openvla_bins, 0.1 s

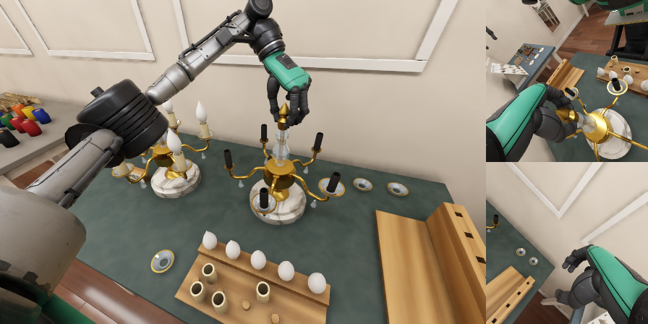R 489 -123 185, 6 76 65, 19 -64 74, 41, tips 15 19 124, 23 75 125, 6 75 125, -10 40 66, -22 39 60. L 96 -100 455, 6 77 64, -66 -44 60, 20, tips 16 -30 124, 25 -64 125, 6 -64 125, -10 -41 57, -22 -41 52. Base. Head 23 32. Camera 520, -6 -77 -64

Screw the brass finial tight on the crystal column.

128 128 128 128 128 128 110 128 128 128 128 128 128 128 128 128 128 128 128 128 128 128 128 127 129 128 127 127 15 129 134 129 129 125 128 128 126 128 129 129 129 128 128 128 128 128 128 128 128
